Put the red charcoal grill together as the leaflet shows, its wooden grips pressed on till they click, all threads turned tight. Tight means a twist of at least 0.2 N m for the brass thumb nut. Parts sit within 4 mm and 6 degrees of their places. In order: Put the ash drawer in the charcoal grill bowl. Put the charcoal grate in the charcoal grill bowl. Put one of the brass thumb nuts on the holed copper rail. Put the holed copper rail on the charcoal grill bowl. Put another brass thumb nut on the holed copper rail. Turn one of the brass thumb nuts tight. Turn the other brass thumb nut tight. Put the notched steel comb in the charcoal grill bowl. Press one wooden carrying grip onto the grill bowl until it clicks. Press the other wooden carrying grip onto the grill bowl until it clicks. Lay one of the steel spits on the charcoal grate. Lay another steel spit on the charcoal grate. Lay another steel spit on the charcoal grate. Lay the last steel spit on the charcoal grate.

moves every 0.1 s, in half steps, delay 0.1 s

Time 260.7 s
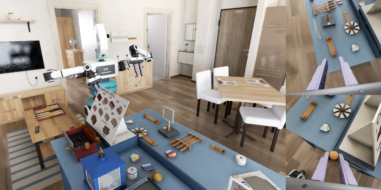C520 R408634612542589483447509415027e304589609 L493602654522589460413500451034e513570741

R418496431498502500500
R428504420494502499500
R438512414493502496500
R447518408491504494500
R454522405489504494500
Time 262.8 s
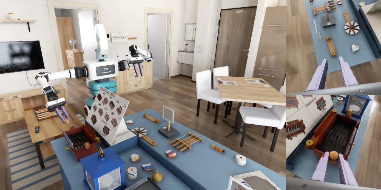C520 R365654537555575462443500418027e285596625 L493602654523589460413500451034e513570741

hold
R502498500
hold
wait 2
R518514514
R532528525
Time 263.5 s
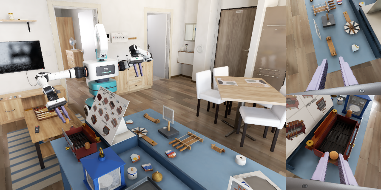C520 R365654538555574462443500418027e285596625 L493602654523589460413500451034e513570741

R526534522
R514534513
R505520503
R502506500500500498500
hold
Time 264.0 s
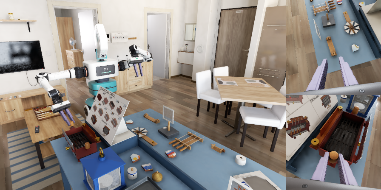C520 R370661542555574462443500418027e286596624 L493602654523589460413500451034e513570741

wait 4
R498500500
hold
hold
hold
R500502500
R500506500
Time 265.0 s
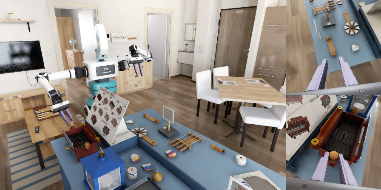C520 R370661542555574462443500418027e286596624 L493602654523589460413500451034e513570741

R500510500
R500510500
R502508500
R500512500500500502500
R500514500
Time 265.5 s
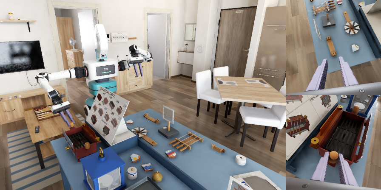C520 R370663542556574462443500418027e286596624 L493601654523589460413500451034e513570741

R500510500
R500508500
R500508500
R500506500
hold
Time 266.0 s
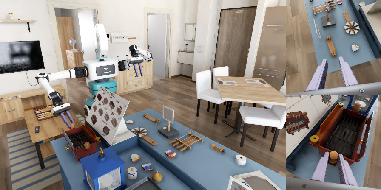C520 R370666542555574462443500418027e287597623 L493602654523589460413500451034e513570741

hold
hold
R500510500
R500518500
R498526500
R498532500
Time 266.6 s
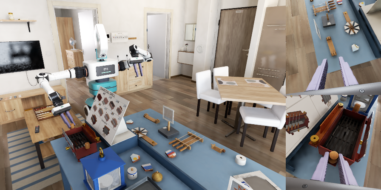C520 R371667542556573461443499418027e287597623 L492601655523589460413500451034e513570741

R498532500
hold
hold
R498522500
R498514500
R498504500
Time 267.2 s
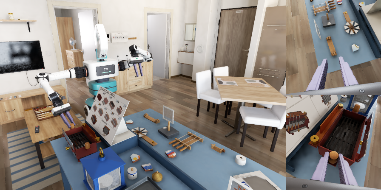C520 R371667542556573461443499418027e286597624 L493602655523589460413500451034e513570741

R498496500
R498494500
hold
hold
R500498502
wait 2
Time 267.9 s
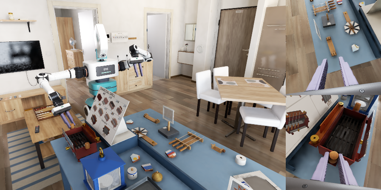C520 R370667542555574462443500418027e287597623 L493602654523589460413500451034e513570741

hold
R500500500
hold
hold
hold
R500500500500500500517
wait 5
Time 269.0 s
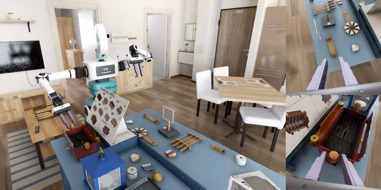C520 R370667542555574462443500418044e287597623 L493602654523589460413500451034e513570741

R500496502
R495480503
R489462504
R484450509
R485448511
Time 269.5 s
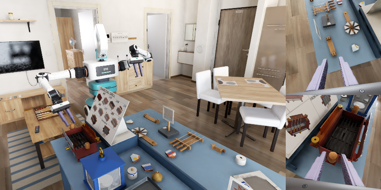C520 R369661543555574462443500418044e285596625 L493602654523589460413500451034e513570741

R488458510
R491472506
R496486501
hold
R500500500
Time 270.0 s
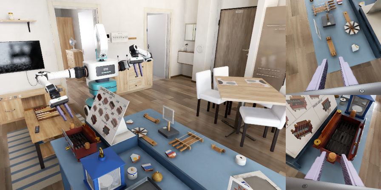C520 R366652545555574462443500418044e282595629 L493602654523589460413500451034e513570741

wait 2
R502498502
R514482511
R528464522502500502500
R542446533503500505500
R553434539503498505500
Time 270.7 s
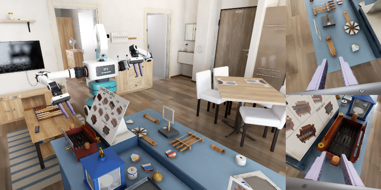C520 R370647548554575463443500418044e282595629 L493602654523589460413500451034e513570741

R557430542503498505500
R555430544503500505500
R555430544503500505500
R556430544505498505500
R557430542505498505500
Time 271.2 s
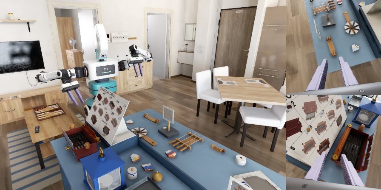C520 R386627560551579465444499417044e288594622 L493602654523589460413500451034e513570741

R557428542503498505500
R556428544503498505500e555472458
R555430544504500503500e561468459
R555432544503500505500e567468460
R558436546505498505500e573464464
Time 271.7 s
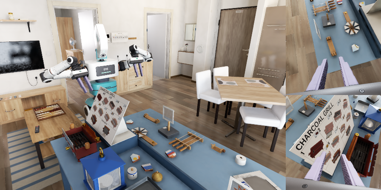C520 R403605574546583468445499417044e307587607 L493602654523589460413500451034e513570741

R563442551505498505500e575456470
R566456560503498505500e576458476
R566472566503498505500
R567488571505500505500
R567506573505500505500
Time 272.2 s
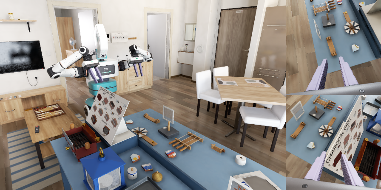C520 R421595591542586472445500416044e329576601 L493601654523589460413500451034e513570741

R565518574503498505500
R560524575504498503500
R557524571504498503500
R546520556504498503500
R533516539
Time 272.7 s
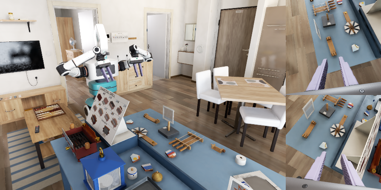C520 R436601610539589475446500416044e347572600 L493602654523589460413500451034e513570741

R516508520502500500500
hold
hold
hold
hold
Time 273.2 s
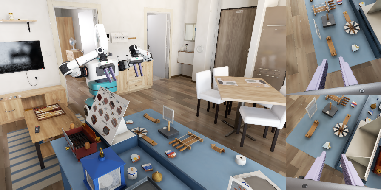C520 R439602612538589476446500416044e350572600 L493602654523589460413500451034e513570741

B500500505
B500500514
B501500524
R502500502 L502500502 B501500533
B501500541
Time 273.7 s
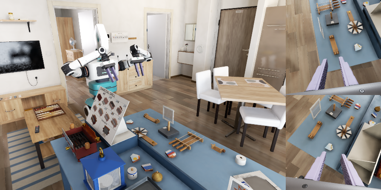C520 R444602615540589478451500413044e355572599 L496601660525589461416500446034e512570746

R502500502 B501500549
B501500557
R502500500 L502500502 B501500563
B502500568
B502500573
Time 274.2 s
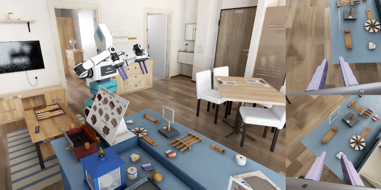C520 R469602632544589488473500404044e387572595 L508601688533589468431500427034e503571777

R500500500500498500500 B502500576
B501500577
B501500578
B502500578
B502500577
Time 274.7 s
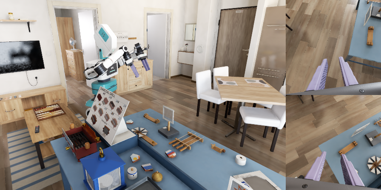C520 R492602661545589502504500400044e426572601 L513601726541589480456500410034e481571809

B502501574
B502501569
B501500564
B501500558
B501500551
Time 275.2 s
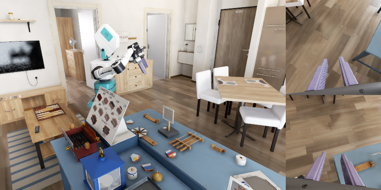C520 R505602690543589514530500405044e456572615 L508601759545589491481500402034e456571830

L500500498 B501500543
B501500535
B501500525
R500500498 B500500516
R501500496500502500500 L500500498 B500500507
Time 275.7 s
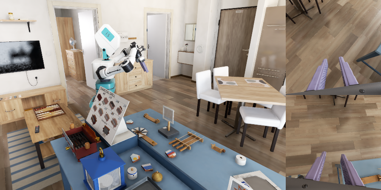C520 R508602704541589519541500409044e468572623 L503602772546589496492500400034e444570837

B505500507
B516500517
R504502503 B528501532
B539502544
R503502505 L503502505 B549502554
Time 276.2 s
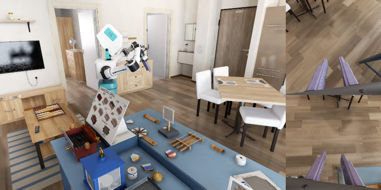C520 R520601717540589522549500413044e488572633 L509601784546589501502500400034e443570844

R502500502500498500500 B556503563
R502502502 L502502502 B560504568
B562504571
B562504571
B560504568
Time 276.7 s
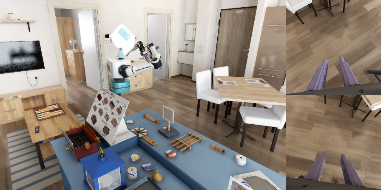C520 R546602754533589531568500427044e530572661 L520602817544589512525500403034e442571857

B555503563
B548503555
B539502545
L498498498 B529501533
R499498496 B518500520
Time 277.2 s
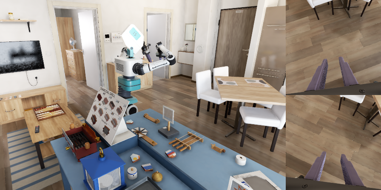C520 R562602792526589537582500443044e568572700 L523602848541589520545500411034e438571871

B507500507
R499498494 L499498496 B504500496
B510500486
R502500500500502500500 B520500478
L507504504 B528499470
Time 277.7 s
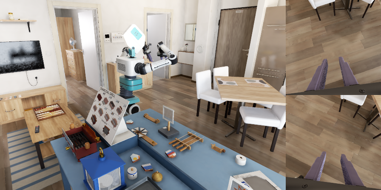C520 R569601794527589537581500441044e576572705 L530601851541589520544500410034e446570877

B535498462
R502500498 L502500498 B541498454
B547498447
R502502500 B553498441
R502502498 B557497436
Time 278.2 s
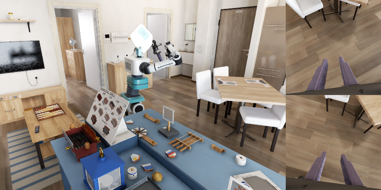C520 R593601786533589532570500429044e584572698 L564601848544589513529500404034e479570886

L502500498 B561496431
B564495428
B567495425
B568495423
L500500498 B569495422
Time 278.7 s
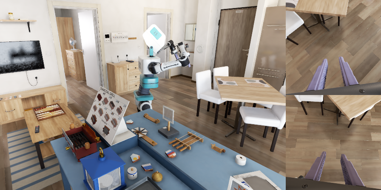C520 R634602760541589521545500411044e599572677 L626602828546589499498500400034e562570889

B569495422
B568495423
B566495425
B563496428
B560496432
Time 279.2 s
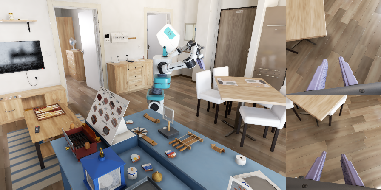C520 R664602724545589508517500402044e606572655 L675602791543589486469500405034e632570869

B556497437
B551497442
B545498448
L498498502 B539498456
B532499463
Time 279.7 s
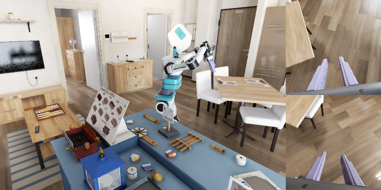C520 R678602693545589498496500400044e607572639 L704602757539589477450500414034e678570842

R499500504 B526499471
B518500480
B510500488
L497498505
L497498504
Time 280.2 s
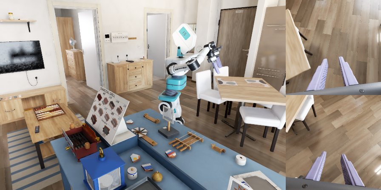C520 R681602683545589495489500401044e606572633 L711602745538589474444500417034e692570831

R500498502
hold
hold
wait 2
B501500499
B507500492
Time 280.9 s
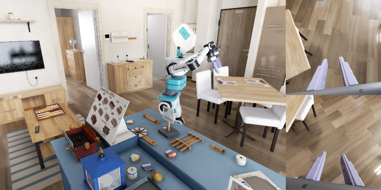C520 R681602684545589495489500401044e607572634 L711601745538589474444500417034e691570831

B517500481
R503502496 L503502496 B528499468
R503504495 B537498457
B545498448
L501500496 B552498440
